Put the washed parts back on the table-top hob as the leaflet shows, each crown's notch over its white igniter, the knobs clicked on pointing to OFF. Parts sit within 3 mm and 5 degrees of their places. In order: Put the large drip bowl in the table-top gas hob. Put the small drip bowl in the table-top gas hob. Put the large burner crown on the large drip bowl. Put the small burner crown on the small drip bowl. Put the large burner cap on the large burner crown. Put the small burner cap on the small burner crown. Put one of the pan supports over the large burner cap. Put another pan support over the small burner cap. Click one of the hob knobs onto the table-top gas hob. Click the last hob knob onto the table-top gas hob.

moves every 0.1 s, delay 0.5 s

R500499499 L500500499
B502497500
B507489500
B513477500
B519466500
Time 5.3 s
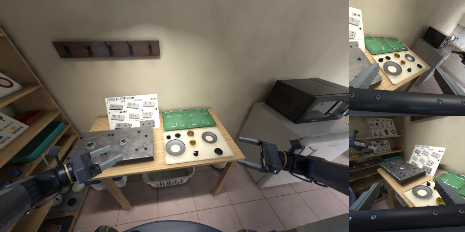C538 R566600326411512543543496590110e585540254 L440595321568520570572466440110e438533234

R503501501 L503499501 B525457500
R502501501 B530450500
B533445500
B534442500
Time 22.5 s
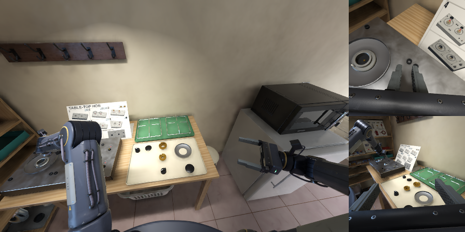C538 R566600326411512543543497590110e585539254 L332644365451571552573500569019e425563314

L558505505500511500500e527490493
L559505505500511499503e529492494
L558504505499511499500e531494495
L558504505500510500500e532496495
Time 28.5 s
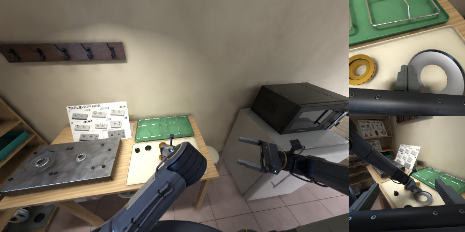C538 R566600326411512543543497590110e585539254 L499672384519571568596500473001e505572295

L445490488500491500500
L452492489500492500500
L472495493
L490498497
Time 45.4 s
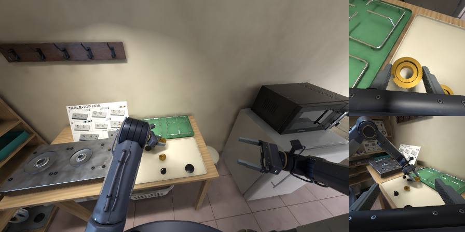C538 R566600326411512543543497590110e585539253 L477656389566568533545500411059e464564317

L449500491500481500500e488493494
L449500490500481500500e487493494
L448500489500481500500e487494495
L447500489500480500500e487495496
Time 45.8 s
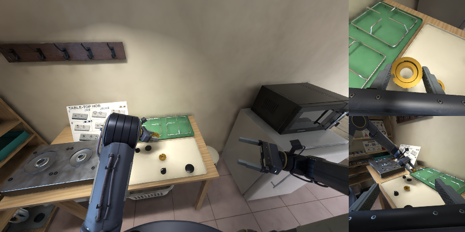C538 R566600326411512543543497590110e585539254 L462645387557568546562500422059e459554309

L449500490500480500500e488496497
L449499490500481500500e488497498
L448499489500481500500e489499498
L449500489500481500500e489500499
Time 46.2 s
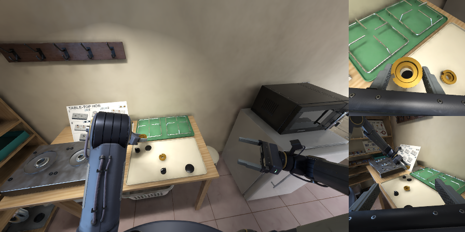C538 R566600326411512543543497590110e585539254 L440645383543568560581500442059e454551307

L448500489500480500500e490501501
L448499488500481501500e490501502
L447499487500480501500e490503503
L448499488500480500500e490504504
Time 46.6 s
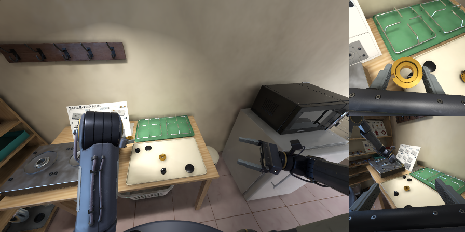C538 R566600326411512543543497590110e585539254 L419645379525568569594500467059e449550306

L448500488500480500500e489505505
L448500487500481500500e489506506
L449499487500481500500e490507507
L448499487500480501500e490509508
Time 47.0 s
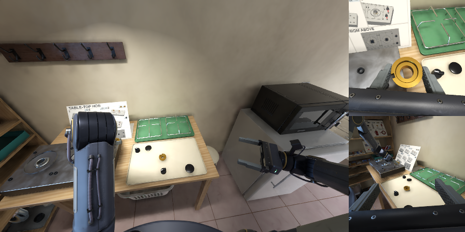C538 R566600326411512543543497590110e585539254 L397645375504568573600500494059e444551306

L449499486500480501500e489509508
L449499486500481500500e487510508
L448499486501481500500e486512508
L449500486501481501500e486513509
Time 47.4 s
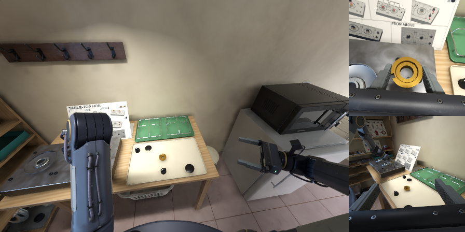C538 R566600326411512543543497590110e585539254 L376645370484568571597499523059e440553309

L449499485500480501500e486514509
L450499485500480500500e485514509
L450499485500480500500e483517509
L450499485500481501500e482519509
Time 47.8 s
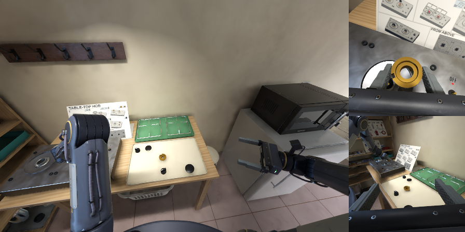C538 R566600326411512543543497590110e585539254 L354645365465568564587499548059e434557312

L449499485500481501500e483524512
L450499485500480500500e484530515
L450499485500480500500e484537517
L452500484500481501500e483543517
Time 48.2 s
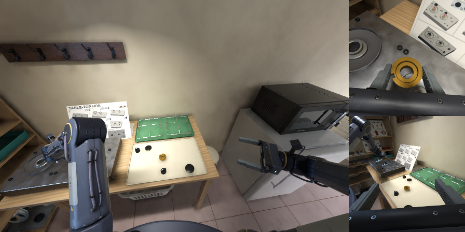C538 R566600326411512543543497590110e585540254 L336646360450568553573500569059e429562315

L457504485501483501500e482543513
L466508489501486500500
L479511493501491500500
L493511496
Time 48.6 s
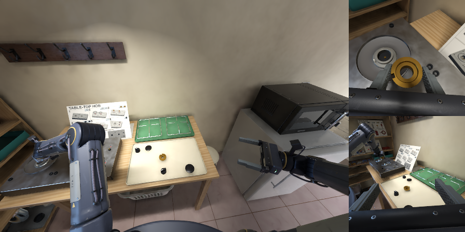C538 R566600326411512543543497590110e585539254 L312646354436569535548500588059e421576321

L500506498
L501502499
hold
hold
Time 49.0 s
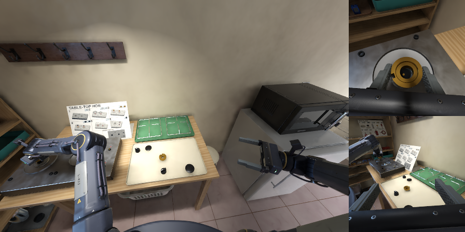C538 R566599326411512543543497590110e586539254 L298649350431568522530500595059e415589325

hold
hold
hold
L502498499
hold
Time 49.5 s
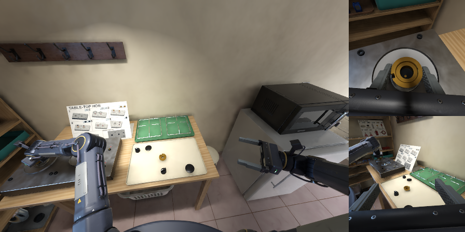C538 R566599326411512543543497590110e585539254 L297651349430568522529499596059e413592325

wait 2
L500499499
L499501499500499500500
L499503498
L499505498
L500504499
L501505500
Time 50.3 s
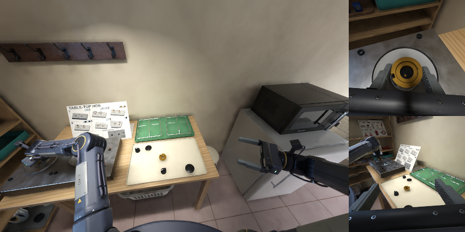C538 R566599326411512543543497590110e586539254 L297651349430568522529499596059e413592325

L501505499
L500504499
L500503499
L501503499
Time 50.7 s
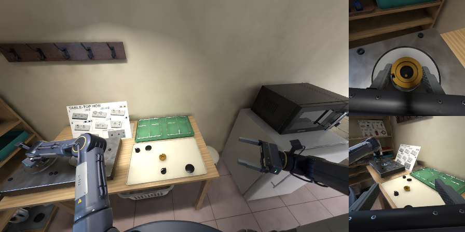C538 R566599326411512543543497590110e586539254 L297653349430568521528500596059e413593325

hold
hold
L500499499500500500500
hold
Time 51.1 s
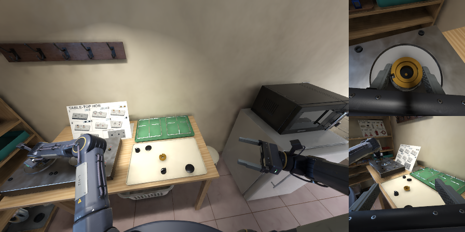C538 R566599326411512543543497590110e585539254 L297656349430568521528500596059e412594325

hold
hold
L501499499500500500516
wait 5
L500498499
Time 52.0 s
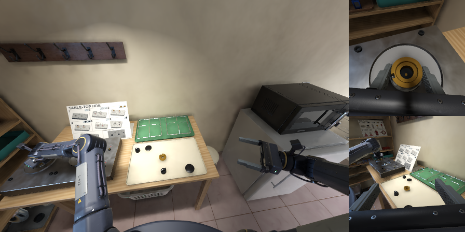C538 R566599326411512543543497590110e585539254 L297656349429568521528500596059e412594326

L500491499
L503482499500501500500
L513471501500505500500
L525467503500511500500
L541477507500519499500e517446482
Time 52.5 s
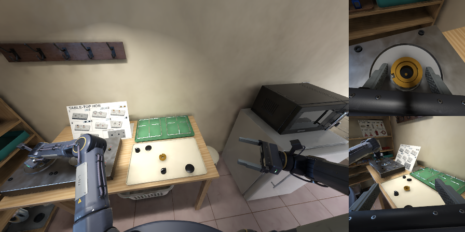C538 R566599326411512543543497590110e585539254 L297656349430568521528500596075e412594326

L554491509499525499500e515442473
L561500510499527499500e511447469
L561502509499527499497e509458471
L563503510500529499500e509468475
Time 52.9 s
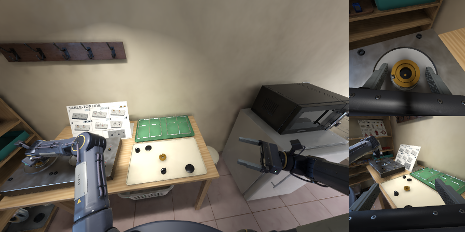C538 R566599326411512543543497590110e586539254 L300647350431568524533500594075e416583323

L563504509500529499500e509476480
L561503508499528500500e509481484
L562503508499528500500e508484486
L563503508499528499500e507487487
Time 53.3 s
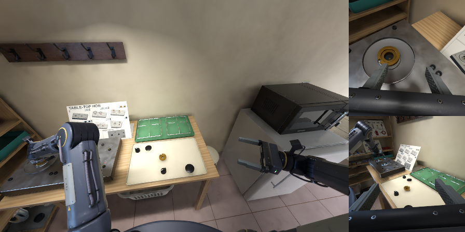C538 R566600326411512543543497590110e585539254 L322644353443569546563500578075e421562312

L562503507499528499500e506490489
L563503506499529499500e506492491
L563503506500528499500e506493493
L564504506500528499500e507495495
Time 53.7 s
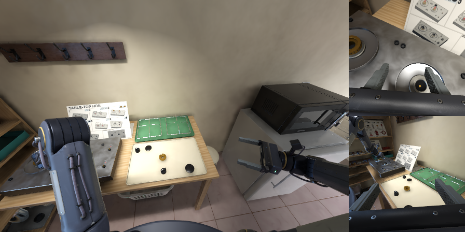C538 R566600326411512543543497590110e586539254 L348645357466569564588501547072e425552304

L562504505499528500497e507497498
L562504504499529500500e509498500
L563503503499529500500e510498502
L563503502499528500500e511500504
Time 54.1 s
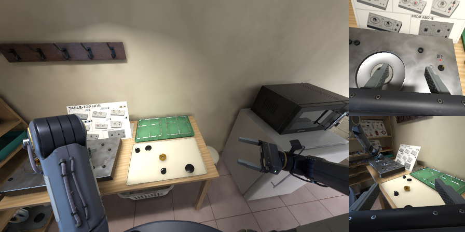C538 R566600326411512543543497590110e585539254 L374646360494570571600500508072e428548299

L563503503499528500500e512501505
L561503503499528500500e513503507
L561502502499528500500e515504509
L562502501499528500500e517505510
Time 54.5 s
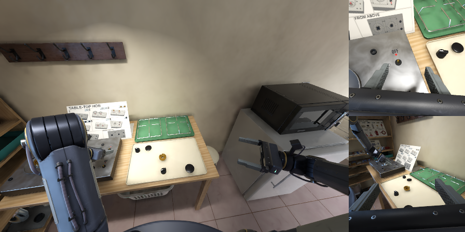C538 R566599326411512543543497590110e585539254 L400648363522570568595501469072e432547299

L559503501500527500500e518506511
L560503501500528500500e520508513
L559503501500527500497e521509514
L557503501500526500500e522511514
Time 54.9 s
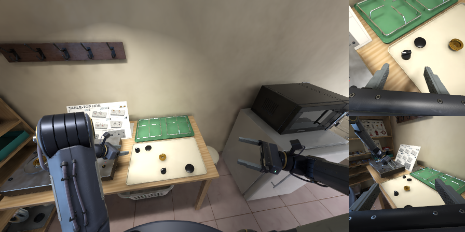C538 R566599326411512543543497590110e585539254 L426649364546571553575500434069e438547301

L553506500500525500500e522514515
L541514500500520500500
L528520500500513500500
L513519499500506500500
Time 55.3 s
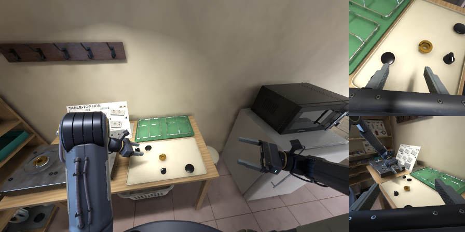C538 R566600326411512543543497590110e585539254 L452651364563572530543500410069e446550306

L503515499
L499508499
hold
hold
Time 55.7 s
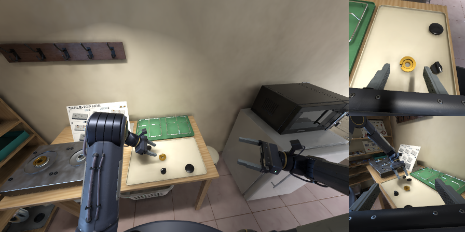C538 R566600326411512543543497590110e585539254 L472655365568572508512500401066e453556312

hold
hold
hold
L498500500
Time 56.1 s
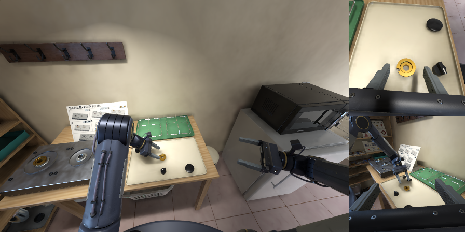C538 R566600326411512543543497590110e585539254 L474661364569572506508500400066e454559314

hold
L498500499
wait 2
L505505499
L510512500
L514521500
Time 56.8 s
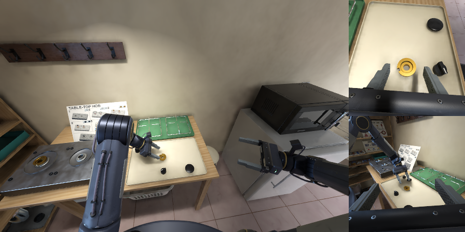C538 R566600326411512543543497590110e585539254 L474661365569572506509500400066e454559314

L514526500
L509523500
L503516499e504513509
L500507499
hold
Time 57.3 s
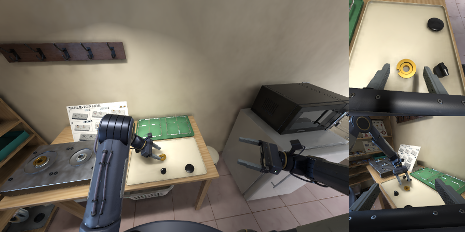C538 R566600326411512543543497590110e585539254 L476663365569572506509500400066e454560316

hold
L499499499500501500460
L499500499500501500460
L499500499500500500460
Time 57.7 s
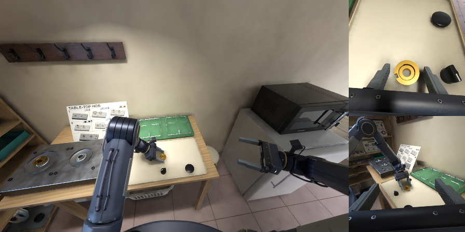C538 R566600326411512543543497590110e585539254 L480673365569572506509500400066e457567320

hold
L500499499500500500460
L500499499500500500460
L500499499500500499490
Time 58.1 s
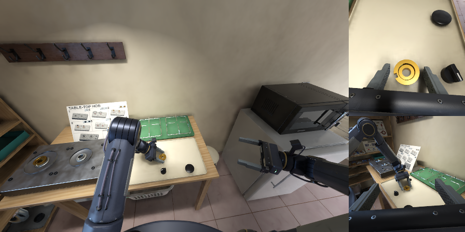C538 R566600326411512543543497590110e585539254 L480673365569573505508500400066e457567320

L499499499500500499490
L499499499500500500490
hold
hold
